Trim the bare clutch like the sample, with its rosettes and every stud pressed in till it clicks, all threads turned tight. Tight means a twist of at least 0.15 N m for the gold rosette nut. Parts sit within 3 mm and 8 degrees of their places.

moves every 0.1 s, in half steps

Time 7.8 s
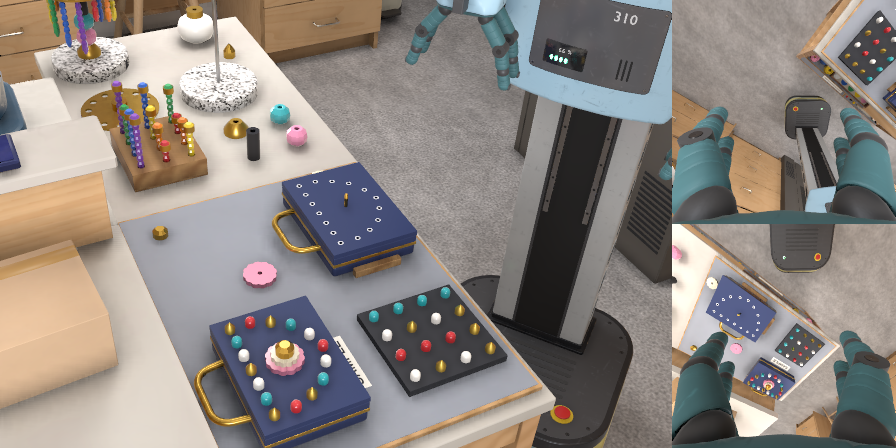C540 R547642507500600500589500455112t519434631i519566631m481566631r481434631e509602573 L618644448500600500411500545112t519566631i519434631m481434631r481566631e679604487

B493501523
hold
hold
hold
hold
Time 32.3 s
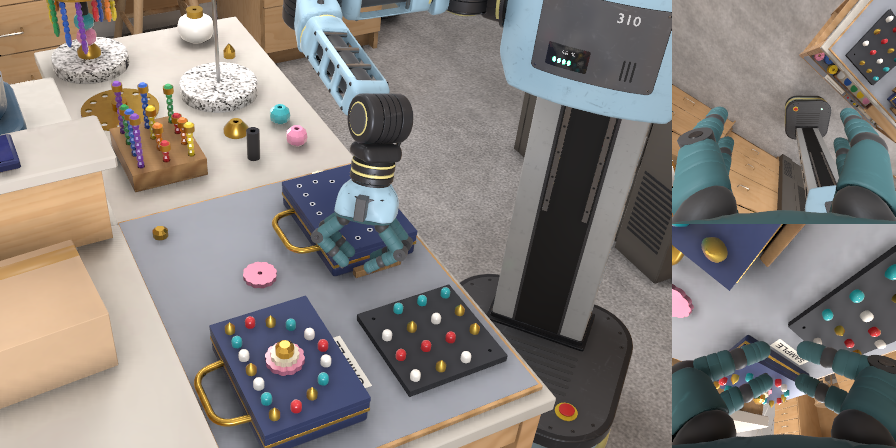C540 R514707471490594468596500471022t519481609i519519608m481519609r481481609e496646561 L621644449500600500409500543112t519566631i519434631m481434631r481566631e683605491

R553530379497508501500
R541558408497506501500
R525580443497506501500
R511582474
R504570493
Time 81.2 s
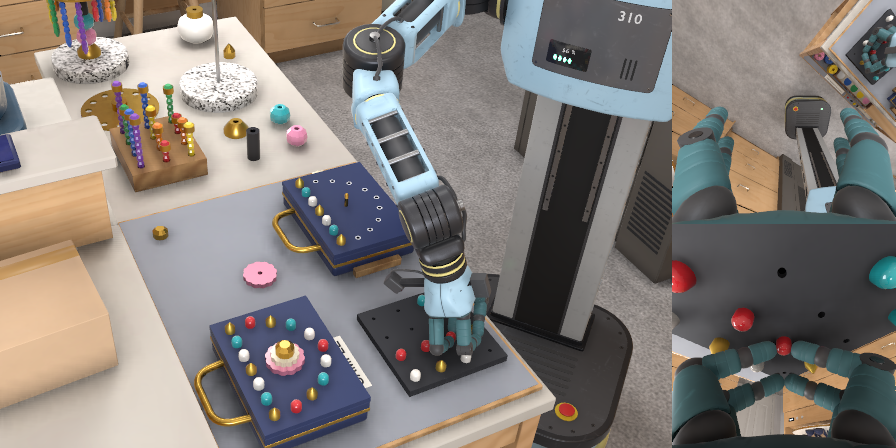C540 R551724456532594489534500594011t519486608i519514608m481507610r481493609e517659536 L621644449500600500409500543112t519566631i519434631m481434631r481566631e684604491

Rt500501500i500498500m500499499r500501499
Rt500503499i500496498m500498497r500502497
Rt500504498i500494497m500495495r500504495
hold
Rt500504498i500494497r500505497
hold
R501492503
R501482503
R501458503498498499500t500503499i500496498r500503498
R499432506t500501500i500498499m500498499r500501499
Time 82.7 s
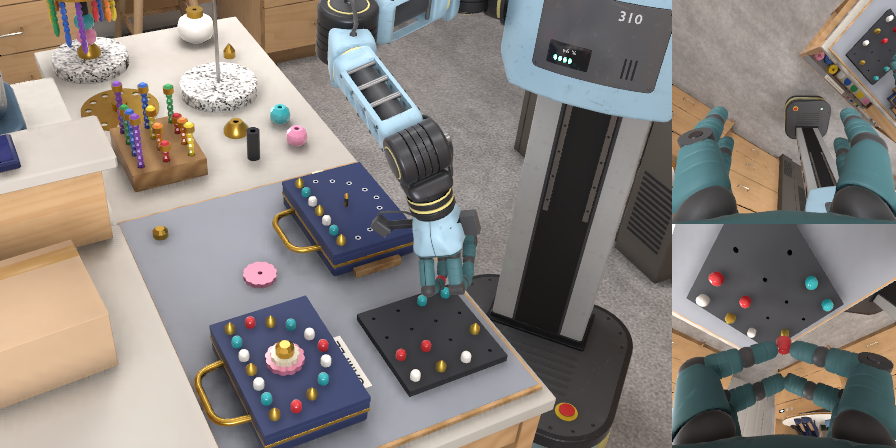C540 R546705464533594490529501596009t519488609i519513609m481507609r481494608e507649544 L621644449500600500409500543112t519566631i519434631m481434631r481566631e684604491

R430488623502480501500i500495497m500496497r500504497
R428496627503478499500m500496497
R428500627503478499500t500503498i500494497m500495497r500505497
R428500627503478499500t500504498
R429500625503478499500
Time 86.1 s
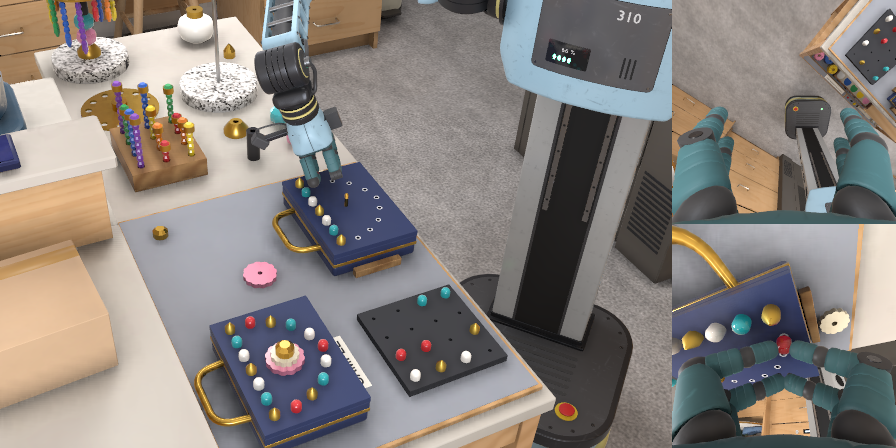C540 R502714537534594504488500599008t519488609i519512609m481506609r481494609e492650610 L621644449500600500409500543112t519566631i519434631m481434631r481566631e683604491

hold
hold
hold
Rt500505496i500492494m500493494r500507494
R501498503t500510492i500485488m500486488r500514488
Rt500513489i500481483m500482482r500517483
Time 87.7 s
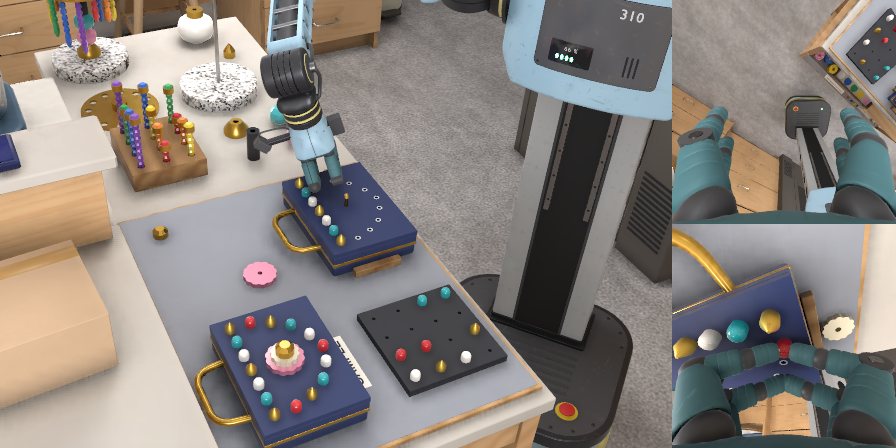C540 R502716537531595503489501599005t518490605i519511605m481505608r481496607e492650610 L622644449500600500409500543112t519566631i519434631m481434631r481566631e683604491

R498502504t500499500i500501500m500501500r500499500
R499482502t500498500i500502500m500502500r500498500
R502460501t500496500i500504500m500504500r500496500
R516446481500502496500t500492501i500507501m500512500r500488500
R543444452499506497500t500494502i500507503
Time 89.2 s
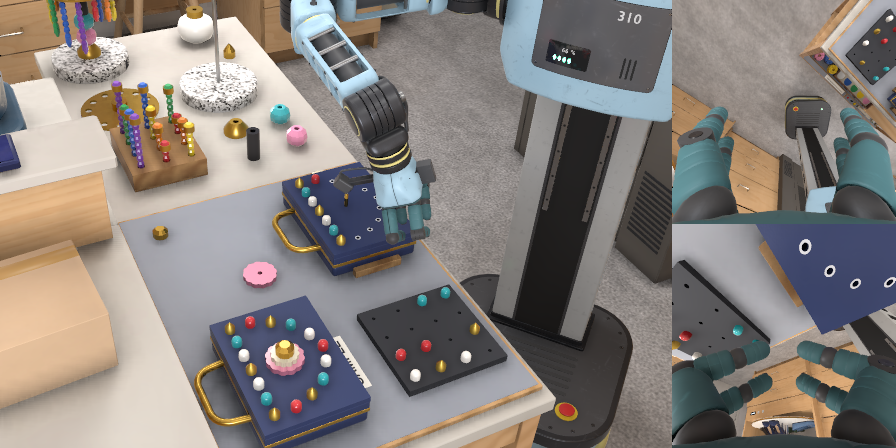C540 R536706492534594496515499599023t518480609i519519609m481519609r481481609e493650569 L621644449500600500410500543112t519566631i519434631m481434631r481566631e683604491

R585498388497522501500
R585498388497522501500
R585502388497520501500
R584508390497520501500
R575526403496518498500
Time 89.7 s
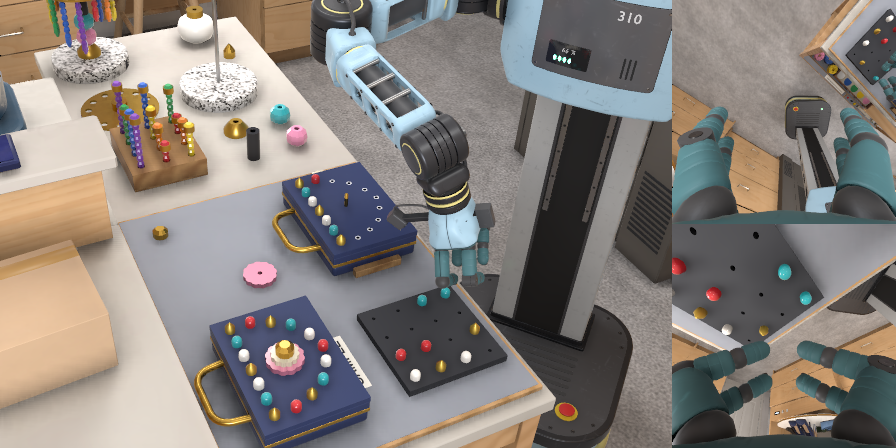C540 R554707469532594491529499596023t518480609i519519609m481519609r481481609e505650546 L621644449500600500409500543112t519566631i519434631m481434631r481566631e684604491

R559548425496514498500
R536564451
R518564473497504501500
R507552490
hold
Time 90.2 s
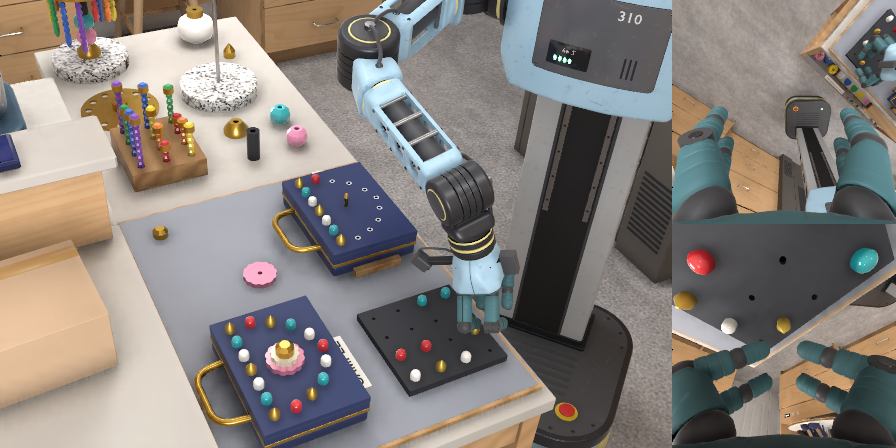C540 R560718460532594489533499594022t518480609i519519609m481519609r481481609e515656537 L621644449500600500410500543112t519566631i519434631m481434631r481566631e684604491

hold
hold
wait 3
R498500504
R497500505
hold
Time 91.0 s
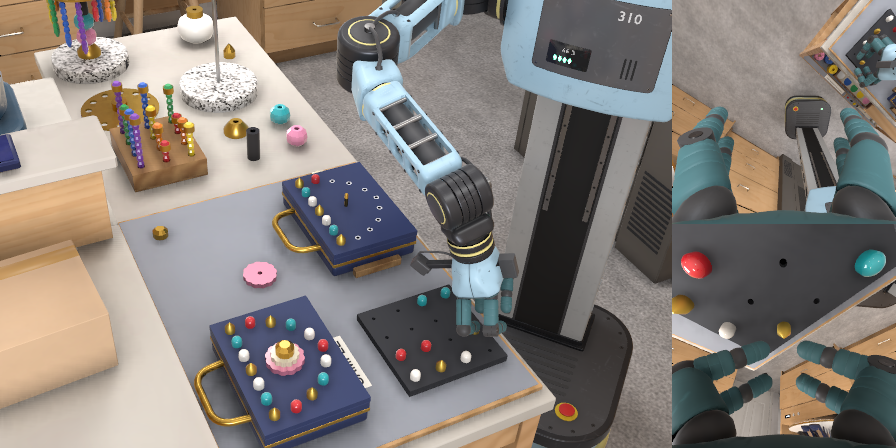C540 R560719460532594489533500594022t518480609i519519609m481519609r481481609e515656537 L621644449500600500409500543112t519566631i519434631m481434631r481566631e684604491

hold
hold
hold
R501512503t500505500i500495500m500495500r500505500
R501522503
R501526503t500505500i500495500r500505500
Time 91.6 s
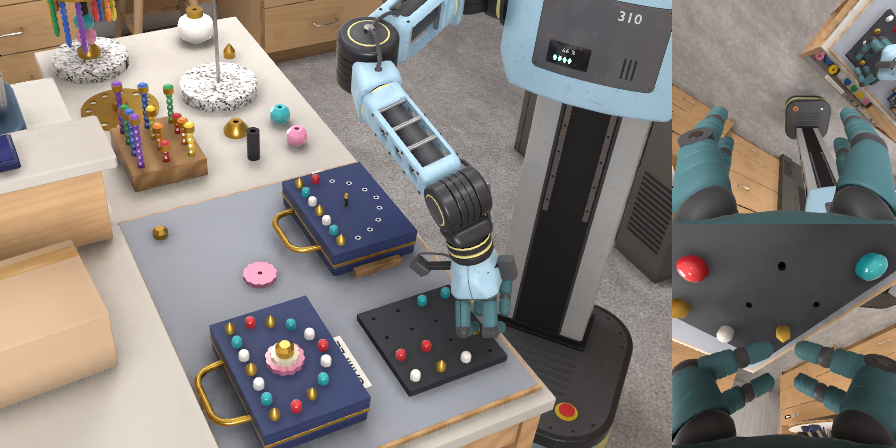C540 R560720460532594489533500594018t518483609i519517609m481517609r481483609e515657537 L621644449500600500409500543112t519566631i519434631m481434631r481566631e684604491

R501520503t500505500i500495500m500495500r500505500
Rt500505500i500495500m500495500r500505500
R499504502t500505500i500495500r500505500
Rt500499500i500500501m500495500r500505500
Rt500499500i500501500m500495501r500505500
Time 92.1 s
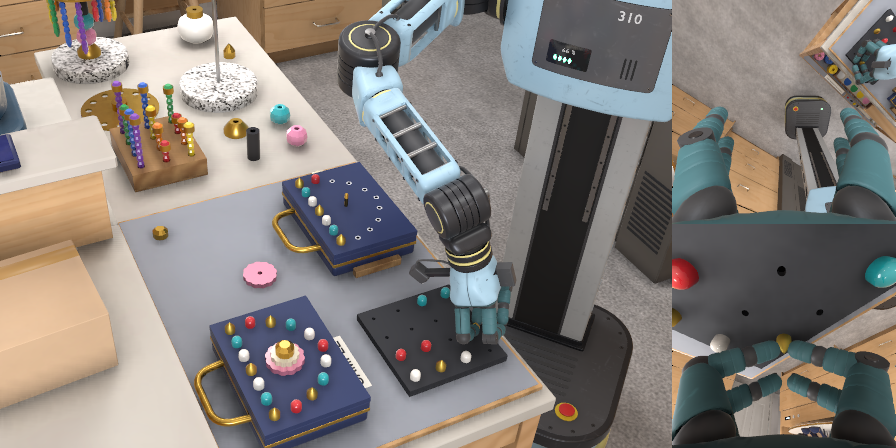C540 R560723460532594489533500594006t518489610i519511609m481510609r481491609e515658537 L621644449500600500409500543112t519566631i519434631m481434631r481566631e684604491

Rr500505500
Ri500499500m500499500r500500499
Rt500502499i500496499m500499498r500502498
Rt500503498i500495498m500497497r500503497
hold
R499496502
R501482503
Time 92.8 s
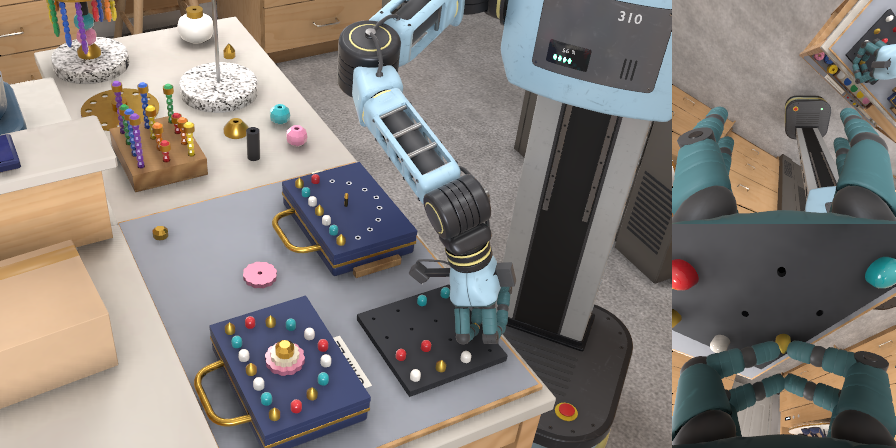C540 R560723460532594489533500594005t518489608i519510609m481507608r481494608e515658537 L621644449500600500409500543112t519566631i519434631m481434631r481566631e684604491

R501462503
R499430506
R493406514t500503499i500496498m500496498r500504498e480450512
R474402541t500502500i500498499m500498499r500502499
R455418569t500502499i500497498m500497498r500503498
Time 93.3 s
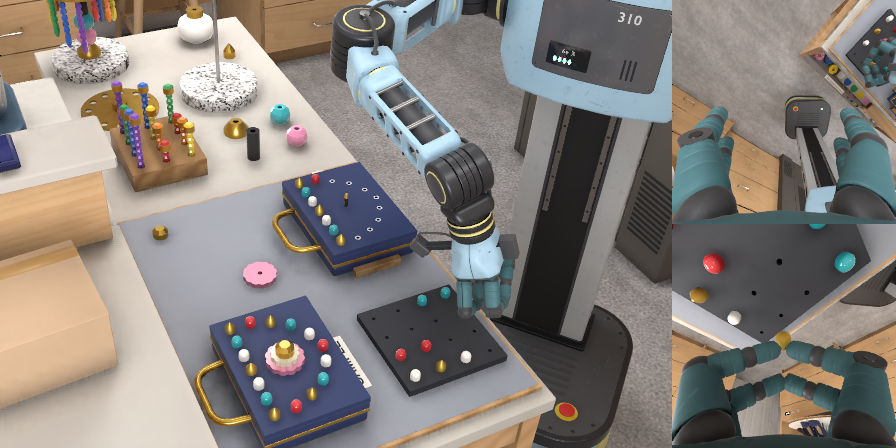C540 R559710462532594488533501594004t518490609i519510609m481507608r481494608e512651540 L621644449500600500409500543112t519566631i519434631m481434631r481566631e683605491

R436448598t500503498i500496497
R426474613i500495497m500496497r500504497
R422490620i500495496
R422498622i500494496r500505497
R422500622503498499500t500504498m500495497
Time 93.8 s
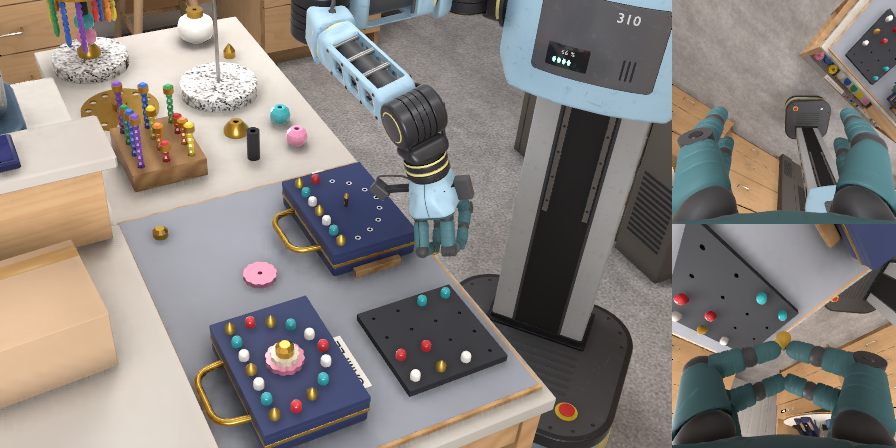C540 R544703483532594487534501594004t519490609i519510609m481506608r481494608e496648561 L621644449500600500409500543112t519566631i519434631m481434631r481566631e683605491

R422502622
R422500622
R422500622
R422500622503498499500
R423500622
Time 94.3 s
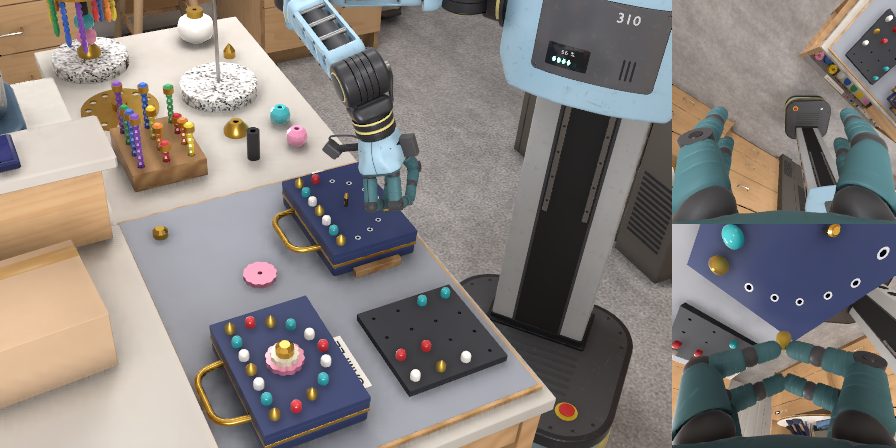C540 R527703508532594488533501594004t519490609i519510609m481506608r481495608e489649588 L621644449500600500409500543112t519566631i519434631m481434631r481566631e683605491

R423502622
R424504621502498501500
R430510610
R440520595
R459532567
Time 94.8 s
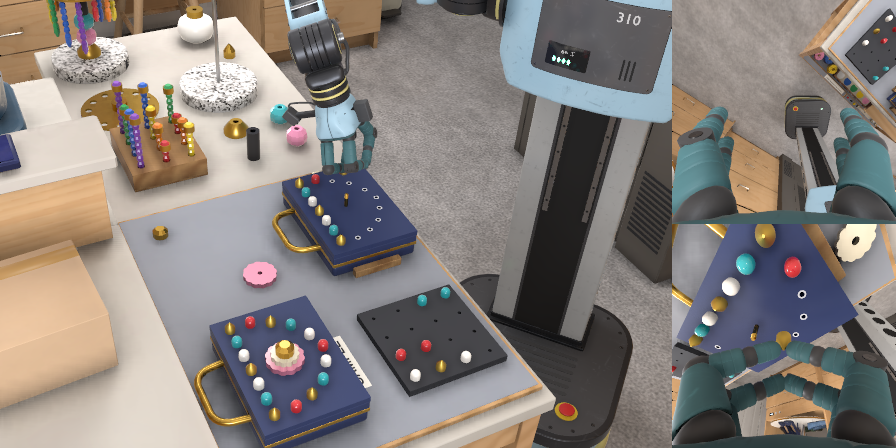C540 R512705530532594488532501595004t519490609i519510609m481506608r481495608e493650614 L621644449500600500409500543112t519566631i519434631m481434631r481566631e683605491

R474540541
R488532519
Rt500503498i500496497m500497498r500503498
Rt500502499i500497499m500498499r500502499
hold
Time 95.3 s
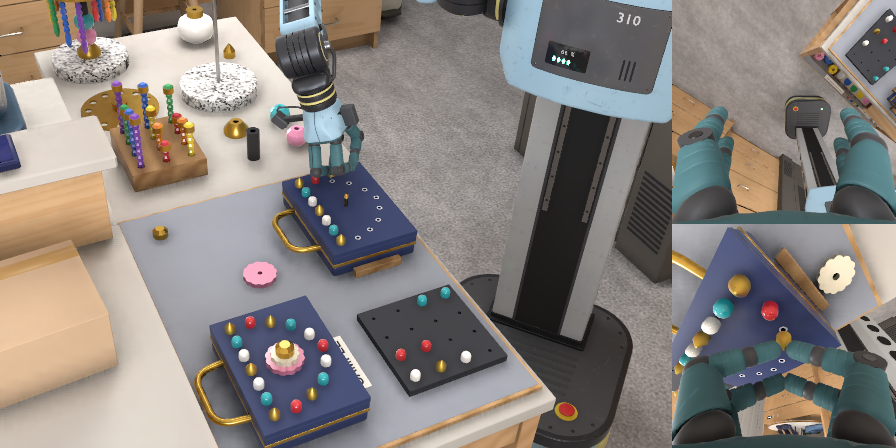C540 R508710535533594489532500595004t519490609i519510609m481506608r481494608e495650618 L621644449500600500409500543112t519566631i519434631m481434631r481566631e683605491

hold
Ri500497498
hold
R504498500
hold
R504498500
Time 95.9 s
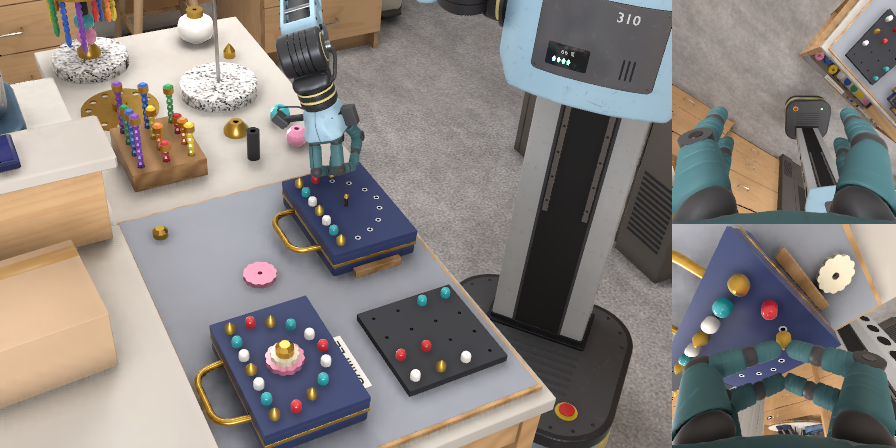C540 R509710535532594489532500595004t519490609i519510610m481507609r481494609e495650618 L621644449500600500409500543112t519566631i519434631m481434631r481566631e683605491

hold
hold
R503502499
R503508499
R503514499
R502518501
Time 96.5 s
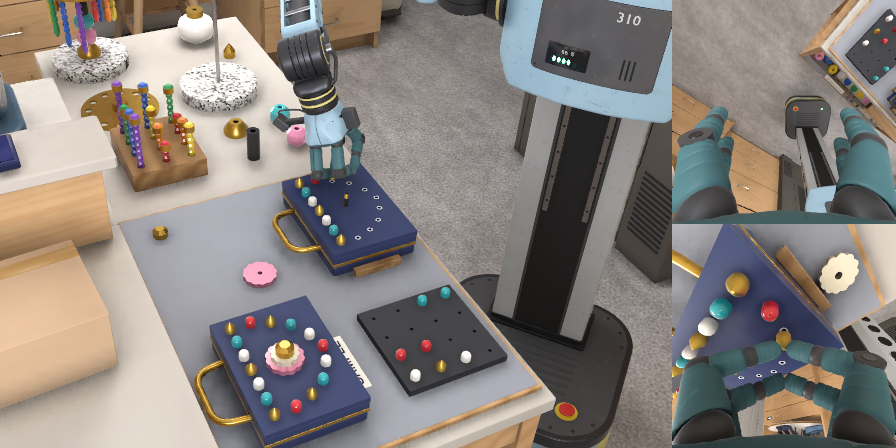C540 R509712535532594489532500595004t519490609i519510610m481507609r481494609e494650617 L621644449500600500409500543112t519566631i519434631m481434631r481566631e683605491

R502514501
hold
hold
Ri500496497m500497498
Rt500502498r500503497
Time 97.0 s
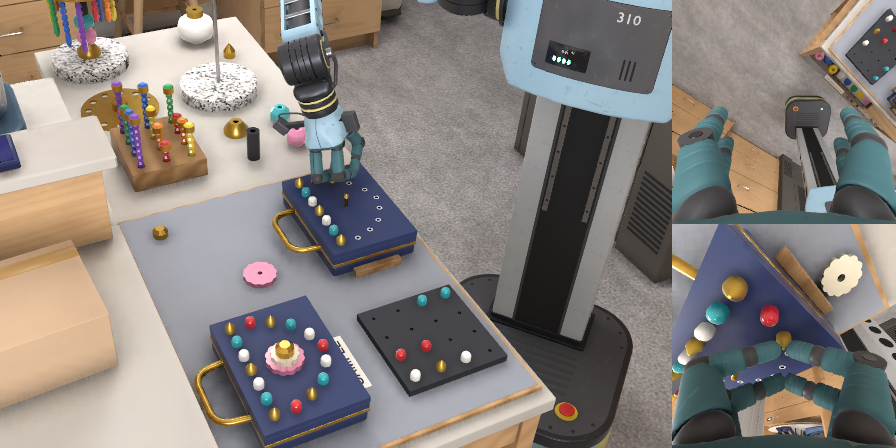C540 R509713535532594489532500595004t519490609i519510609m481507609r481494609e494650617 L621644449500600500409500543112t519566631i519434631m481434631r481566631e683605491

Rt500503498i500495497m500496497r500504497
Rt500507494i500488491m500490491r500510491
R504498502t500513488i500481481m500482481r500518482
Rt500517482i500476471m500478473r500522473
Rt500515486i500477476m500480479r500519479
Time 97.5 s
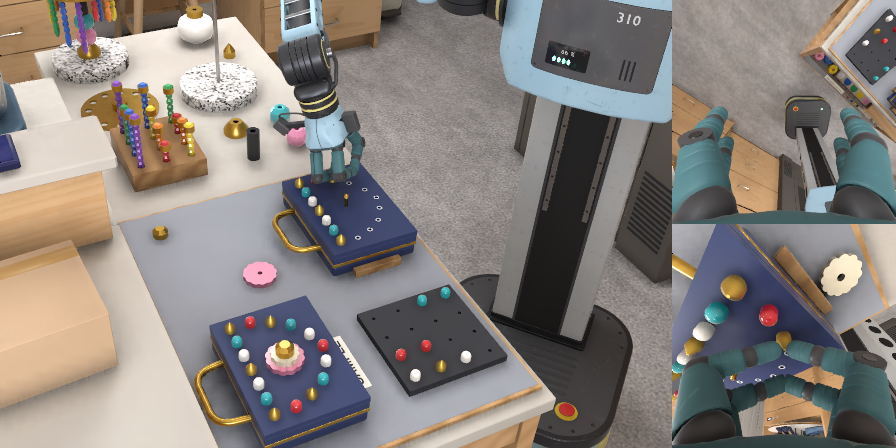C540 R509713535532594489532500595003t519491608i519510609m481505607r481496607e494650617 L621644449500600500409500543112t519566631i519434631m481434631r481566631e683605491

R501508503t500513489i500480480m500483484r500516484
R501530503t500510492i500483484m500486488r500513488
R501540503t500509493i500484485m500487489r500512489
R501538503t500512491i500481483m500485486r500515486
R501530503t500514490i500480482m500482482r500517483
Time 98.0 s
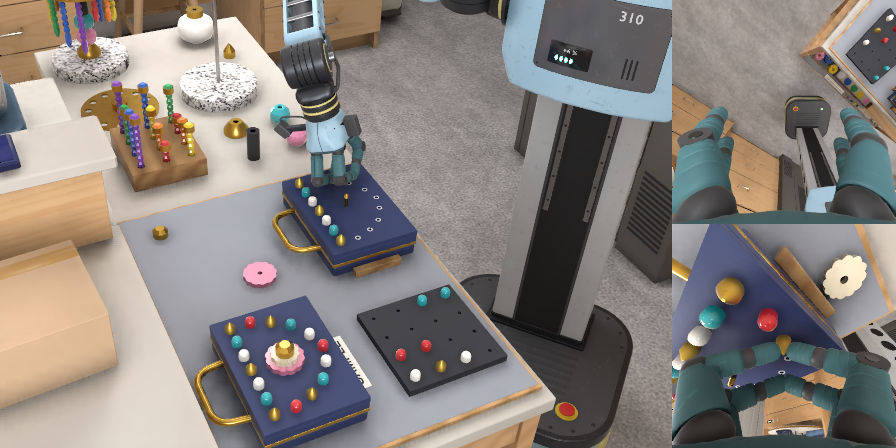C540 R509715535531595489532501595004t519490606i519510606m481505607r481496607e494650616 L622644449500600500409500543112t519566631i519434631m481434631r481566631e683605491

Rt500515489i500478481m500480479r500519480
Rt500516487i500476478m500479476r500520477
Rt500518485i500475474m500478472r500522473
R501524503t500514489i500479482m500482480r500518481
R501512503t500505497i500492495m500493494r500507494
R501496503t500499500i500501500m500501500r500499500
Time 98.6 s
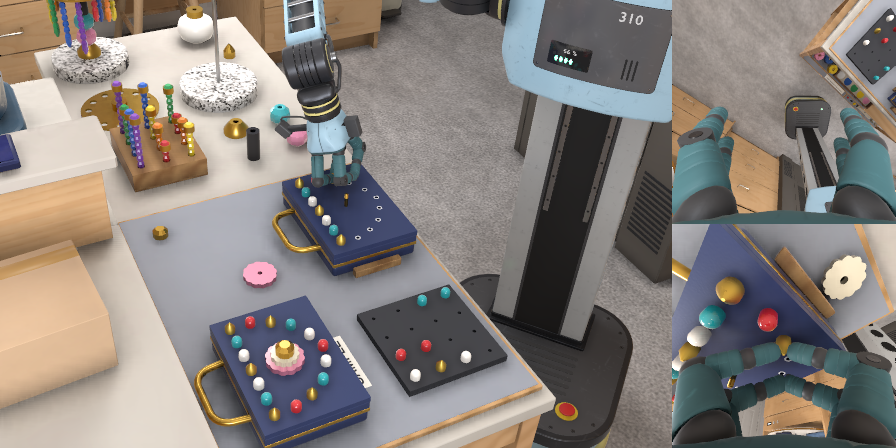C540 R509715535530595489532501595004t519490606i519510606m481506608r481495607e494650616 L622644449500600500409500543112t519566631i519434631m481434631r481566631e683605491

R502474501t500497500i500503500m500503500r500497500
R506452492t500495501i500506501m500505500r500495500
R523446460t500491502i500510502m500511500r500488500
R543454425t500494502i500506502m500510501r500489501e473494425
R558472397t500496502i500503502m500508501r500491501e466494390
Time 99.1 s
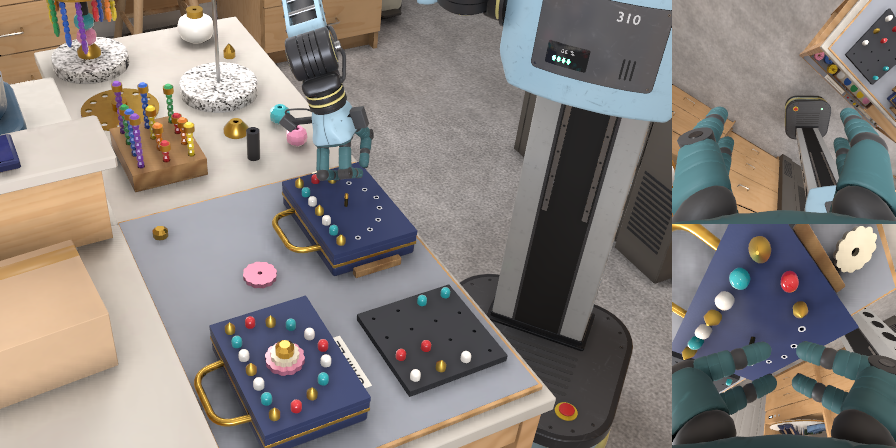C540 R513707528532594489532500595021t519481608i519519607m481516609r481484608e492650612 L621644449500600500410500543112t519566631i519434631m481434631r481566631e683605491

R565488383i500501502e470492374
R567496379
R568498377
R568498377
R569498376498502499500
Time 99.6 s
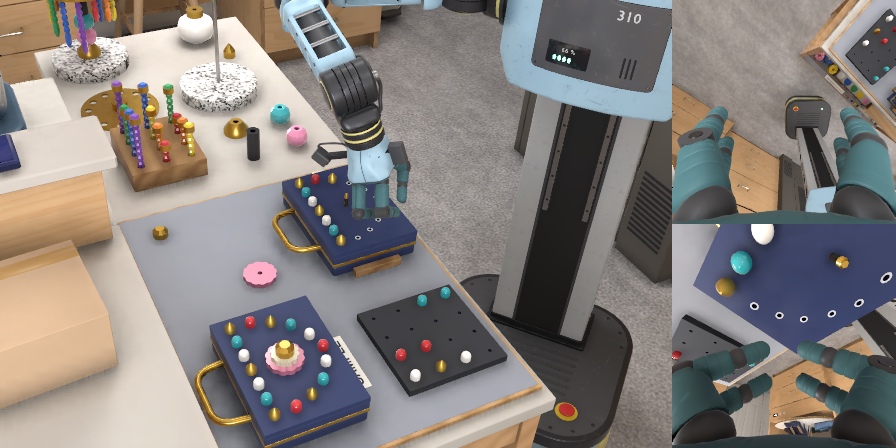C540 R527706503532594490532499595023t519481609i519519609m481519609r481481609e489649585 L621644449500600500410500543112t519566631i519434631m481434631r481566631e683604491

R569498376
R568502377
R565516383497502501500
R559536393
R545562422
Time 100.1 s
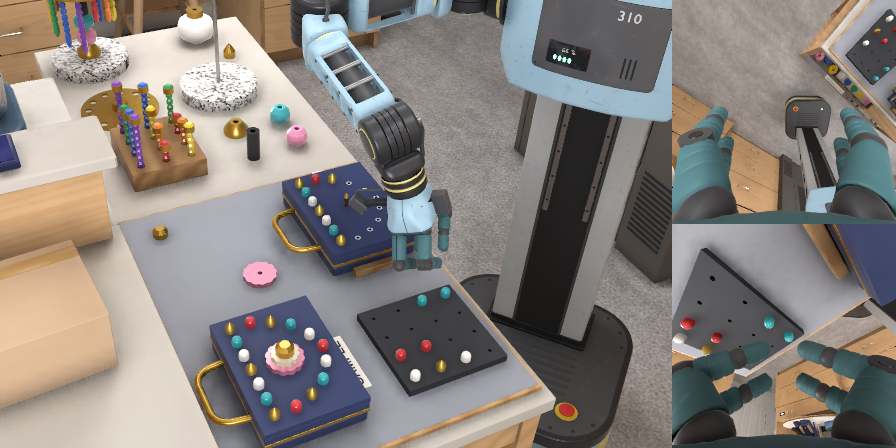C540 R540710478533594490532498595023t519481609i519519609m481519609r481481609e497651559 L621644449500600500410500543112t519566631i519434631m481434631r481566631e684604491

R529580452
R513580480
R504566493
R499542502
R499522502
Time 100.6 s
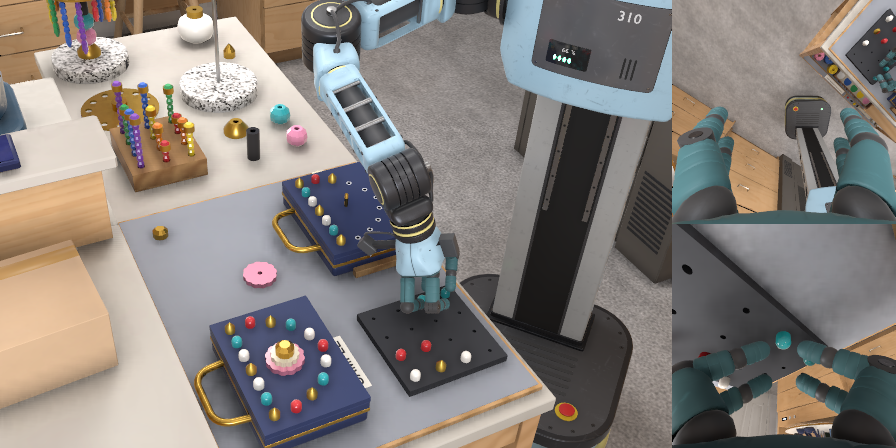C540 R543723474533594490533499594023t519481609i519519609m481519609r481481609e502657552 L621644449500600500410500543112t519566631i519434631m481434631r481566631e684604491

hold
hold
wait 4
R500498504
hold
hold
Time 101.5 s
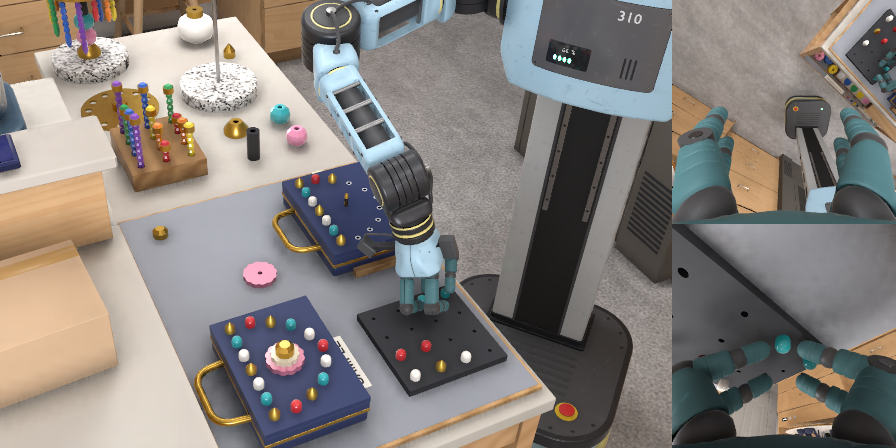C540 R542724474532594489533500594023t519481609i519519609m481519609r481481609e502657552 L621644449500600500409500543112t519566631i519434631m481434631r481566631e684604491

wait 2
R499502502t500504500i500495500m500495500r500505500
R499504502
R499504502t500505500i500495500m500495500
Rt500505500i500495500m500495500r500505500
R500502500t500504500i500495500m500495500r500505500
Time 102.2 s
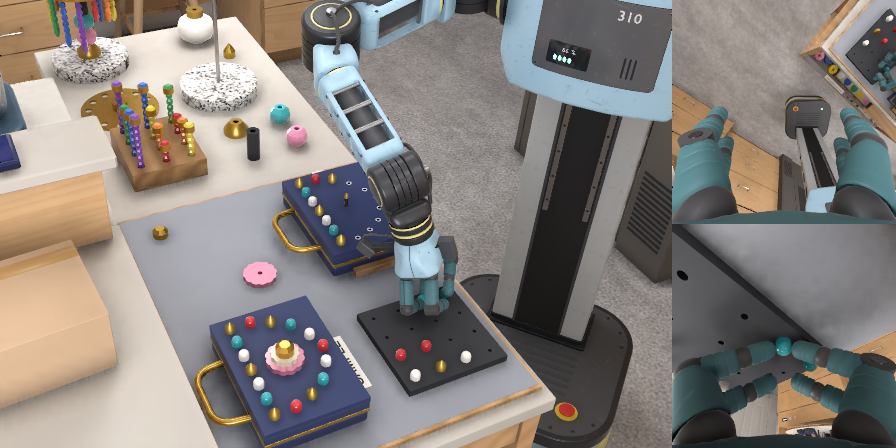C540 R542724474532594489533500594011t519486609i519514609m481514609r481486609e502658552 L621644449500600500409500543112t519566631i519434631m481434631r481566631e684604491

Rt500501500i500500501m500495500
Rt500499500i500501500m500495500r500505500
Rm500495500r500505500
Rm500495500
Rm500498500
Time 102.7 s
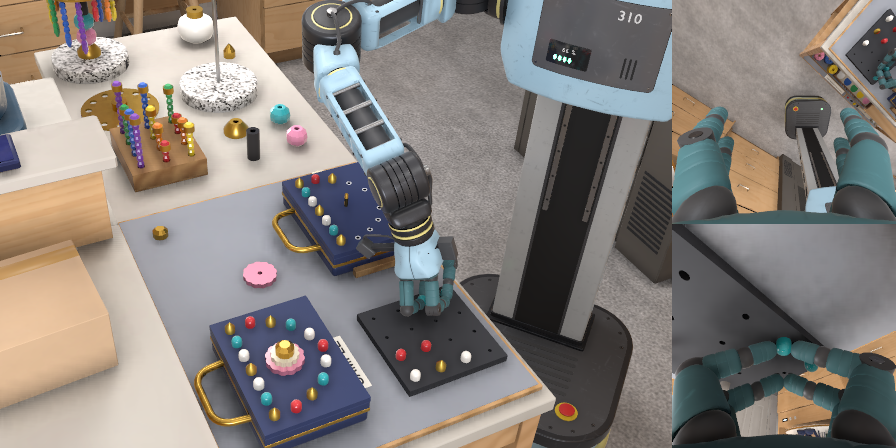C540 R542724474532594489533500594011t519486608i519514609m481506609r481493609e502658552 L621644449500600500409500543112t519566631i519434631m481434631r481566631e684604491

Rt500501499i500497499m500499498r500501498
Rt500503498i500495497m500497496r500504496
Rt500504498i500494497m500495496r500505496
R501498503
R501492503i500496498m500496498r500503498e499490502
R501482503t500501500i500498499m500498499r500501499
R501460503m500499499
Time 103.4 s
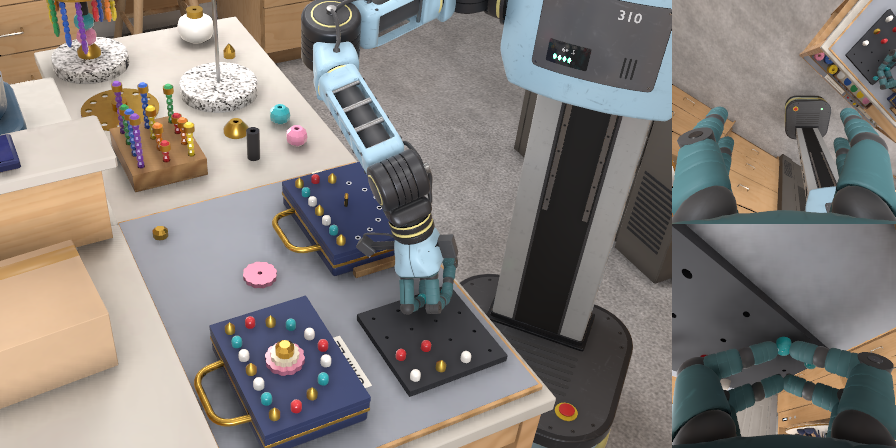C540 R542723474532594489533500594009t519487608i519512608m481506608r481493608e502657552 L621644449500600500409500543112t519566631i519434631m481434631r481566631e684604491

R500438504i500498499r500501500
R495412513
R489398530
R475412561r500502499
R462440591t500502499i500497498m500498498r500503498
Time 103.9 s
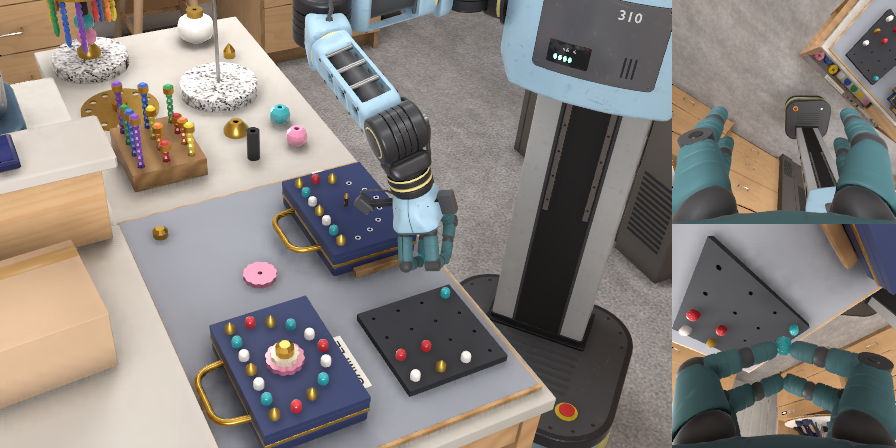C540 R540706480532594488533500594009t519487608i519513608m481506608r481493608e498650557 L621644449500600500409500543112t519566631i519434631m481434631r481566631e684604491

R453468613i500496498m500497498
R450486623t500503498r500504497
R448496626i500495497m500496497
R448500626m500495497r500504497
R448502626503498499500t500503498i500495497
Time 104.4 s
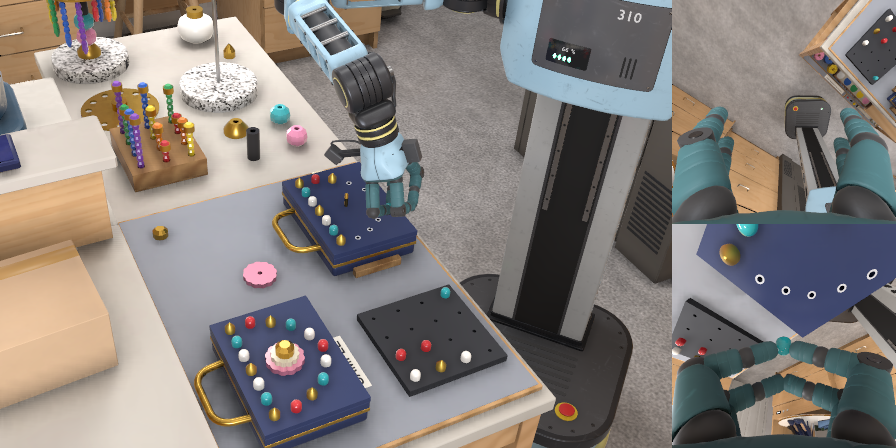C540 R530703502532594488533501594008t519488608i519512608m481506608r481494608e490648582 L621644449500600500409500543112t519566631i519434631m481434631r481566631e684604491

R450502627t500504498i500494497r500505497
R450502627
R451504626
R457516610502498501500
R464530592
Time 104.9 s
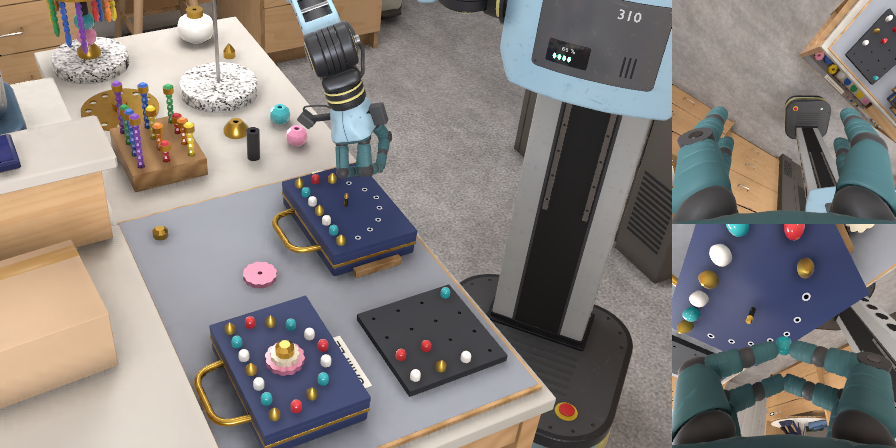C540 R519704527532594488533501595008t519488608i519512609m481505608r481494608e492649609 L621644449500600500409500543112t519566631i519434631m481434631r481566631e684604491

R475542561
R487546534
R497534514t500502499i500496497m500497498r500503498
Rt500501500i500498499m500498500r500501500
R501504503500500500500m500498499
